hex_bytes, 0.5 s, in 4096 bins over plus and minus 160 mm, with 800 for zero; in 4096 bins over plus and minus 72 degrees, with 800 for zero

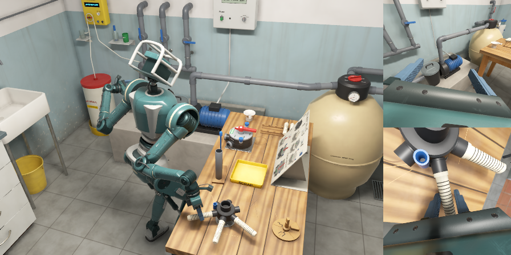R -8 1221 1077, 24 94 -25, 18 -30 -94, 33. L -443 1034 2118, 81 20 55, 49 28 -83, 110. Base. Camera 2058, -2 55 83, 100 4 0

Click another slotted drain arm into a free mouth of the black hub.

97A7EB58082F8347CAB2F800800800800800800000800800800
